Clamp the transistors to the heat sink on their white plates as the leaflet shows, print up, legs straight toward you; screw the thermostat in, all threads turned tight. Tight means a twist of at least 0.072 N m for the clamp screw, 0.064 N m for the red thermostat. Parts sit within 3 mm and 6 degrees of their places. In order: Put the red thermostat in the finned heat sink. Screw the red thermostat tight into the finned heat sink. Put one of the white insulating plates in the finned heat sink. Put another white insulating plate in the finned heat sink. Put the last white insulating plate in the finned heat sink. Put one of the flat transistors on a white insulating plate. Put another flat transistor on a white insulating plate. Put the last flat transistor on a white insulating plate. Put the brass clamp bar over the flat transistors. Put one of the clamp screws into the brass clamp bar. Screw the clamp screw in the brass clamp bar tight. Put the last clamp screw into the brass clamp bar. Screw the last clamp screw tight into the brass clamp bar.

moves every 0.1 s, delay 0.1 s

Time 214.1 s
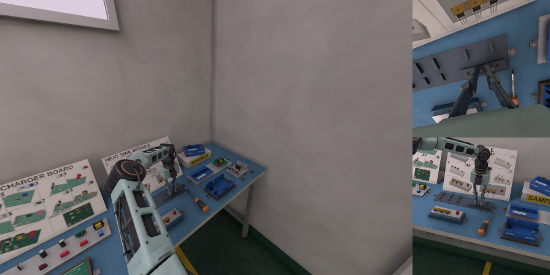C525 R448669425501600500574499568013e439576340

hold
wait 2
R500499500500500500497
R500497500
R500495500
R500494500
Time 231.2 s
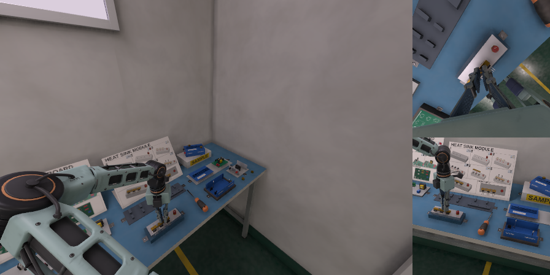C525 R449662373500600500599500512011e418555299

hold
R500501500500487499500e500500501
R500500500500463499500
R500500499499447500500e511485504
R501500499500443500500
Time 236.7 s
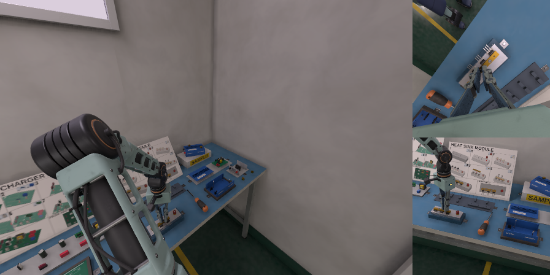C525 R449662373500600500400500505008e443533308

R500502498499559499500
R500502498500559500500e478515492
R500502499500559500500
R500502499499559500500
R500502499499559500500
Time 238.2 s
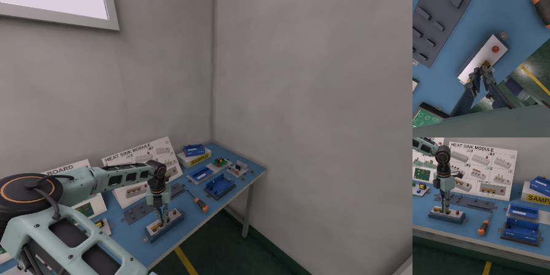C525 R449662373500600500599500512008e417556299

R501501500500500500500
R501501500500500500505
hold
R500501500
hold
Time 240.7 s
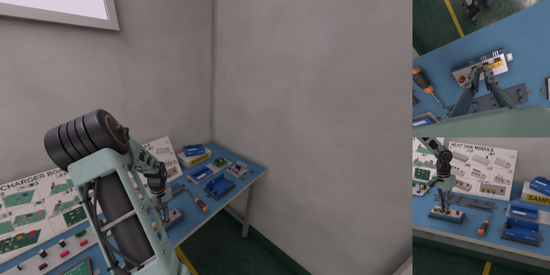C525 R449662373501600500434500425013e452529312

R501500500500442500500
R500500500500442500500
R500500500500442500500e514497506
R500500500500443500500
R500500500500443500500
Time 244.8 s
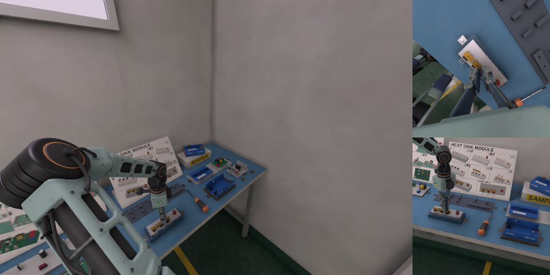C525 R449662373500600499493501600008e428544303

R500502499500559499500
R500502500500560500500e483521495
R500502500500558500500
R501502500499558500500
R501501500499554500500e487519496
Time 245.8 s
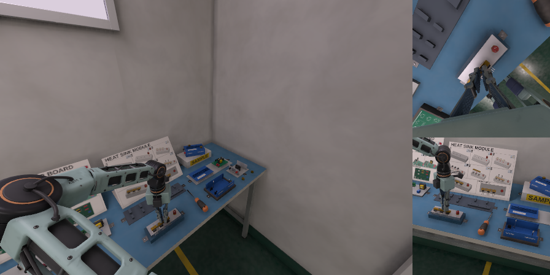C525 R449662373500600500599500511007e417557299

hold
hold
R500502500
R500502500500496500500
R500501500500479500500
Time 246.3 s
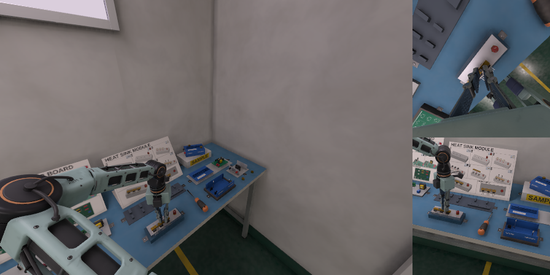C525 R449662373500600500599500512013e417557299

R500500500500461500500
R500500500500452500500
R500500500500450500500e510486503
R500500500500451500500
R500500500500452500500
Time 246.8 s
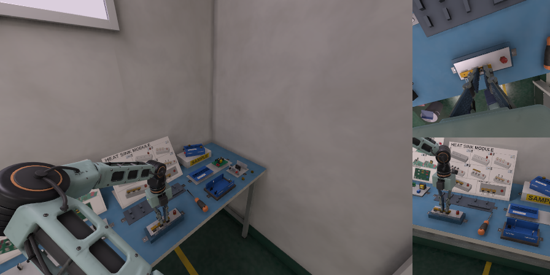C525 R449662373501600500563500578014e423549301

R500500500500452500500
R500500500500452500500
R500500500500451500500e513487504
R500500500500451500500
R500501499500447500500
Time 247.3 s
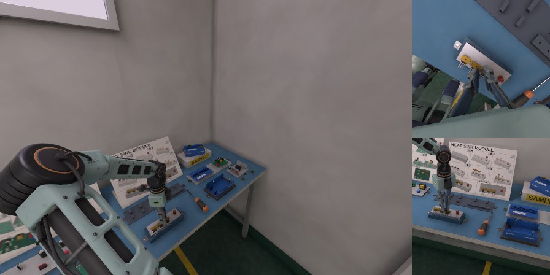C525 R449662373501600499476501597014e431541304

R500502500500444500500
R500501500500442500500e518487508
R500500500500445500500
R500500500500463500500
R500500500500482500500
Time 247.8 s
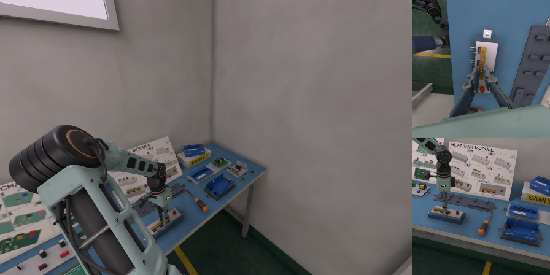C525 R449663373501600500405501531014e440534307

hold
hold
hold
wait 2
R500500500500500500487
hold
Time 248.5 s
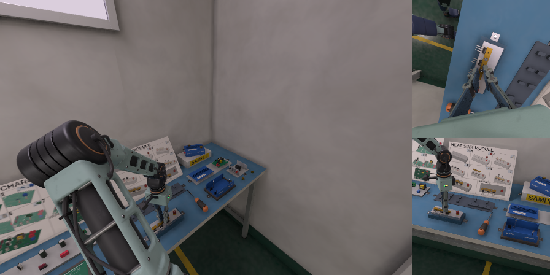C525 R449663373501600500402501522012e441534308

hold
hold
hold
hold
R501500500500512500500
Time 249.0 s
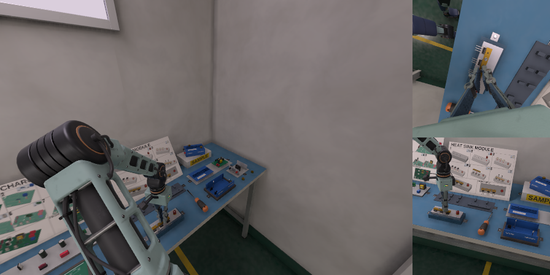C525 R449663373501600500403501524008e441534308

R501500500500533500500
R501501500500548500500e482513494
R501501500500553500500
R501501500500554500500
R501501500500554500500e480516493
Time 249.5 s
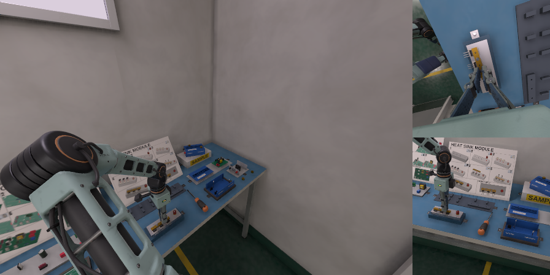C525 R449662373500600500460500591008e433539305

R501500500500542500500
R501500500500520499500
hold
hold
R501500499500500500510
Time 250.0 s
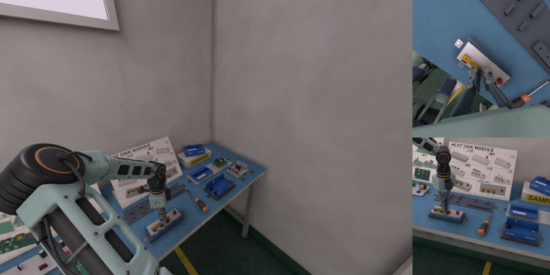C525 R449663373500600500486500599008e429543303

R501500499500500500506
hold
hold
R500501501500497500500
R500500500500479500500
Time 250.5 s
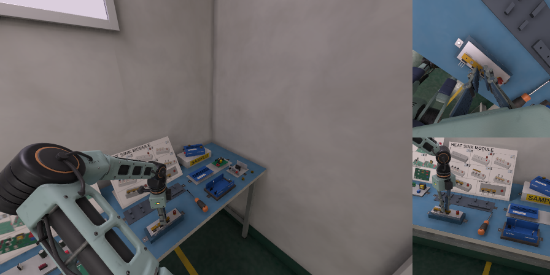C525 R449663373500600500485500599014e429543303

R500500500500459500500
R500500500500451500500
R499500500500450500500e515489506
R499500500500450500500
R500500500500453500500
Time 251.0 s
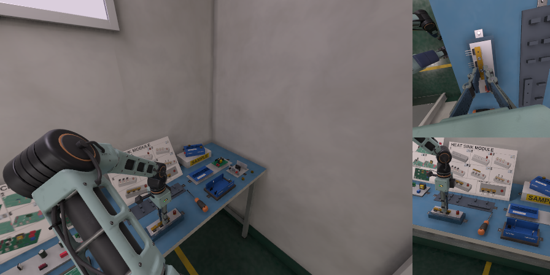C525 R449663373500600499415501552014e437536306

R500500500500467500500
R500500500500484500486
R500500500500495500500
R500500500500499500500
hold
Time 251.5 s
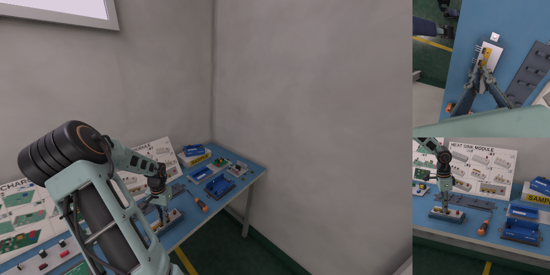C525 R449663373500600499402501522008e441534308

hold
hold
R500500500500504500500
R501500500500523500500
R501500500500543500500e483511494
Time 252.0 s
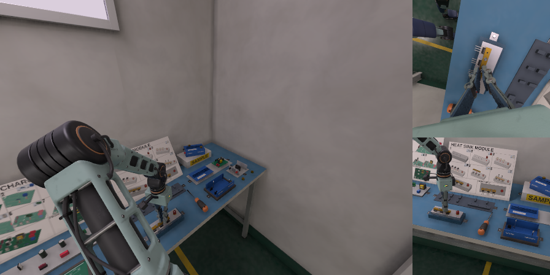C525 R449663373500600499407500536007e439535307

R501500500500551500500
R501500500500553499500
R501500500499554499500
R501500500499550500500e482516493
R501500500500531499500
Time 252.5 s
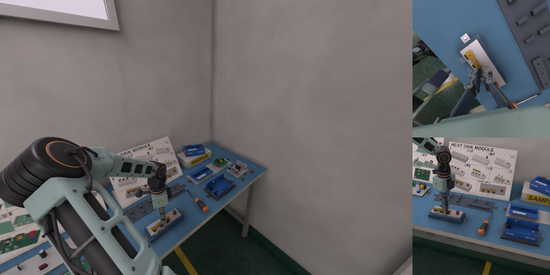C525 R449663373500600499478501597007e430542304

R501500499500511499500
hold
R501500499500500500500
R501500499500500500510
R501500499500500500506
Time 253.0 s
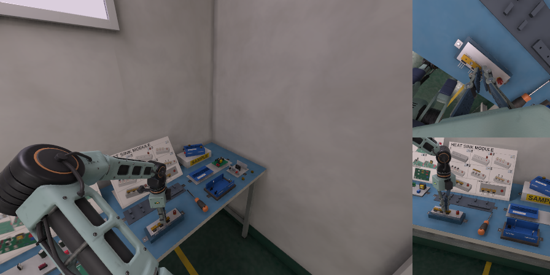C525 R449662373500600500488500599008e428543303

hold
hold
R500501500500496500500
R500500500500478500500
R500500500500459500500
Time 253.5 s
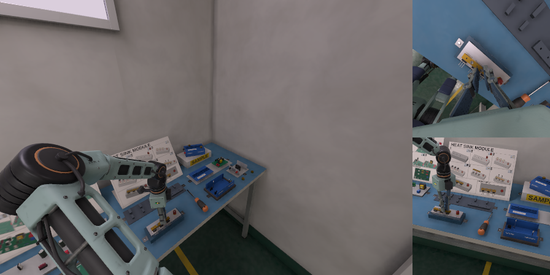C525 R449662373500600499474501597014e430542304

R500500501500451500500
R500500501500449500500
R500500500500449500500e515489506
R499500499500452500500
R499500500500468500500
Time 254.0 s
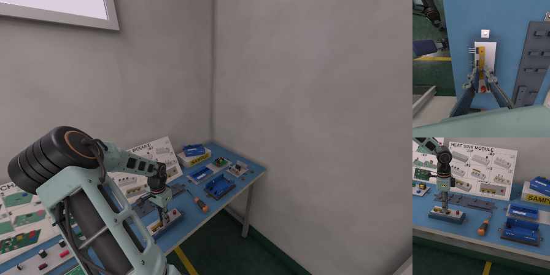C525 R449662373501600499405501531014e439535307

R500500500500484500486
R500500500
R500500500500499500500
hold
hold
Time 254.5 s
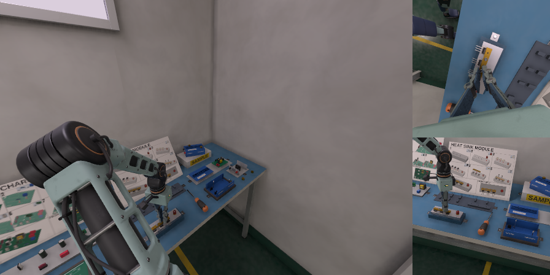C525 R449663373501600499402501522008e440534308

hold
R501500500500504500500
R501500500500523500500
R501500500500543500500
R501500500500552500500e480513492
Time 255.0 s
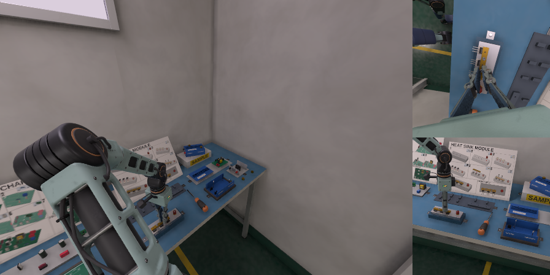C525 R449663373500600499415501553008e437536306

R501500500500553500500
R501500500500554499500
R501500500500550499500
R501500500500531499500
hold
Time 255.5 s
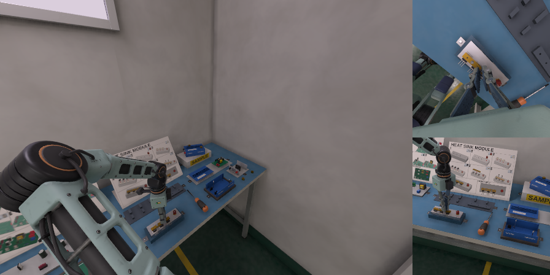C525 R449663373500600500486500599008e429543303

R501500499500502500500
hold
R501500499500500500510
R501500500500500499506
hold
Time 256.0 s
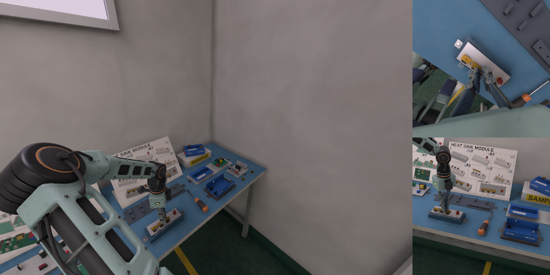C525 R449663373501600500488500599013e429543303

hold
R500501500500496500500
R500501500500478500500
R500500500500459500500e512490505
R500500500500451500500
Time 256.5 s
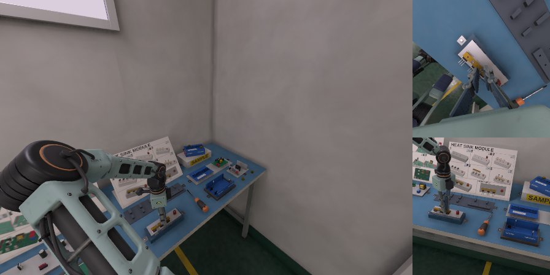C525 R449663373501600500457501590014e431541304

R500500500500449500500
R501500500500449500500
R500500499500452500500e515490506
R500500499499468500500
R500500500500484500486
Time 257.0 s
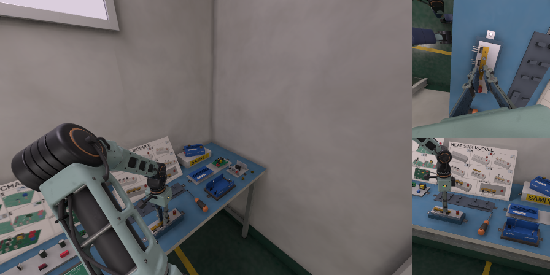C525 R449663373501600499403501525014e439535307

R500500500500495500500
hold
hold
hold
hold
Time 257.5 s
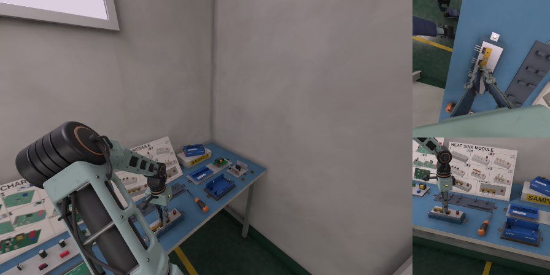C525 R449663373501600499403501522008e440534307

R500500500500504500500
R500500500500523500500
R500500500500543500500
R501501500500552500500
R501501500500553500500e480515493
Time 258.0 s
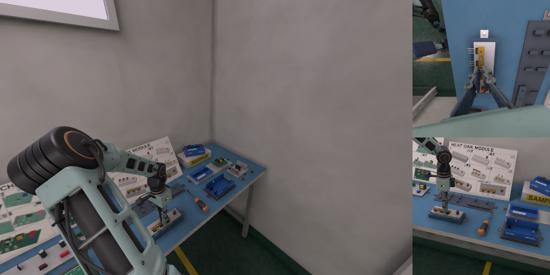C525 R449663373500600499428501569008e435538306

R501501500500553500500
R501500500500550499500
R501500500500531499500
R501500499500510500500
hold
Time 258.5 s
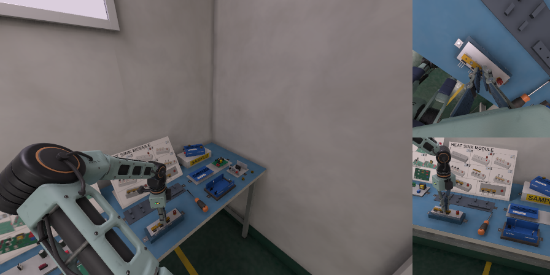C525 R449663373500600500487500599008e429543303

hold
R501500499500500499510
R501500499500500499506
hold
R500501500
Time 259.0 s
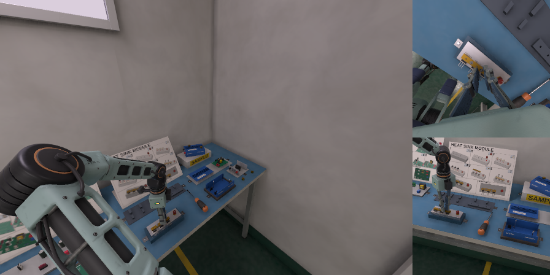C525 R449663373501600500488500599014e428543303

R500501501499488500500
R500500501500467500500e509493504
R500500500500453500500
R499500499500450500500
R500500500500449500500
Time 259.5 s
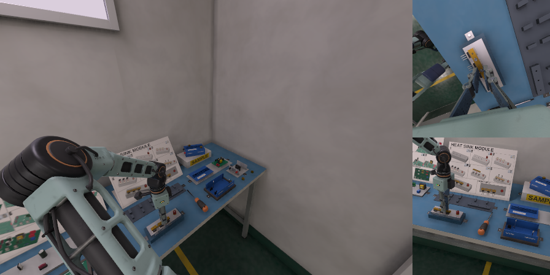C525 R449663373501600500426501567014e434538305

R500500500500450500500
R500500500500460500500e512492505
R500500500500476500500
R500500500500490500486
hold
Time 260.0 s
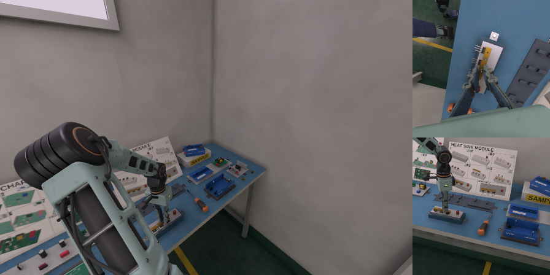C525 R449663373501600500403501522014e440534307

hold
hold
hold
hold
R501500500500512500500
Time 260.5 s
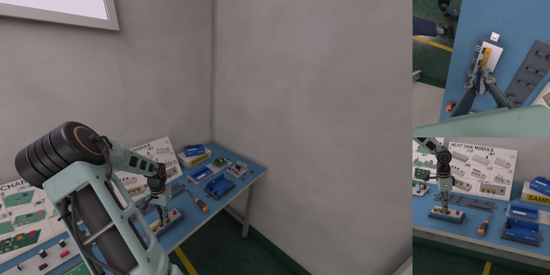C525 R449663373501600500403501522008e440534307

R501500500500534500500
R501500500499548500500
R501500500500553500500e480515493
R501500500500554500500
R501500500500554499500
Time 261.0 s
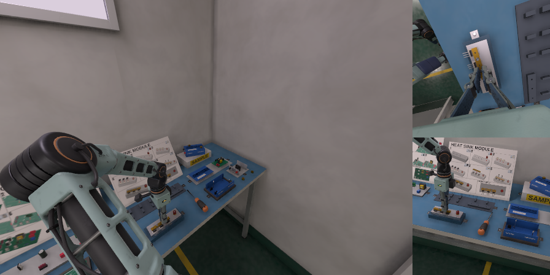C525 R449663373500600500451500587008e432540305

R501500500500542499500
R501500500500520499500
hold
hold
R501500499500500500510
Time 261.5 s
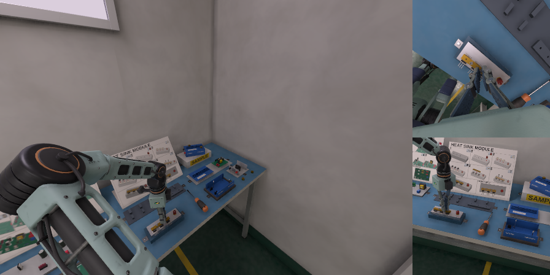C525 R449663373500600500487500599008e429543303

R501500499500500500506
hold
hold
R500501501500497500500
R500501501500479500500e504497502
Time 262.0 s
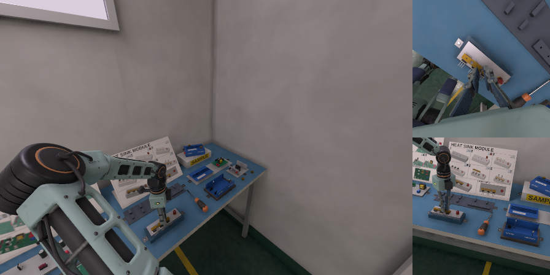C525 R449663373500600499485501599014e429543303

R500500500500460500500
R500500500500451500500
R500500500500449500500
R500500500500449500500
R500500500500452500500e514490506
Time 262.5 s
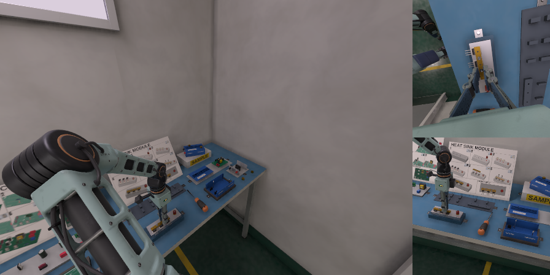C525 R449663373501600499415501552014e437536306

R500500500500467500500
R500500500500484500486
R500500500500495500500
hold
R500500499500500500500
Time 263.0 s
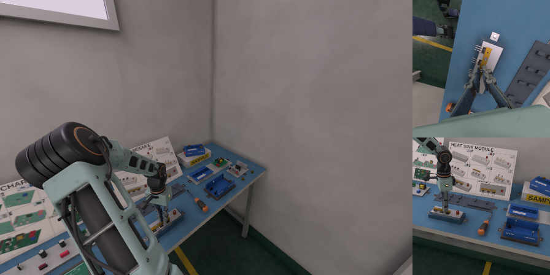C525 R449663373501600499403501522008e440535307

hold
hold
R500500499500504500500
R500500499500523500500
R500501499499543500500
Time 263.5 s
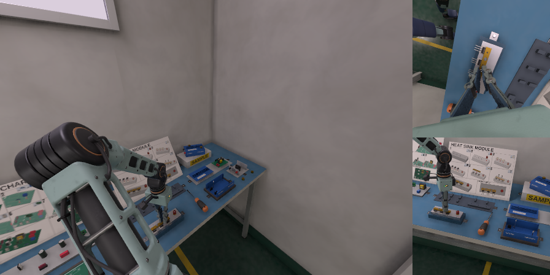C525 R449663373500600500410501544007e438535307

R501501499499551500500
R501501500500554500500e480516492
R501501500500554499500
R501501500500550499500
R501501500500532500500
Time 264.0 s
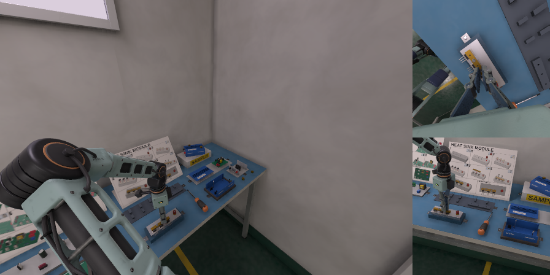C525 R449662373500600499477501597008e429542303

R500501499500512500500
hold
hold
R500501500500500500510
R500501500500500500506
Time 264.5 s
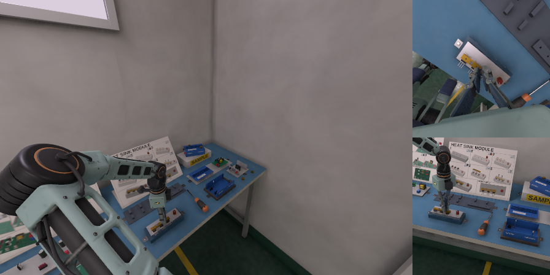C525 R449662373500600500487500599007e428543303

hold
hold
hold
hold
R500499500
R500497500500499500500
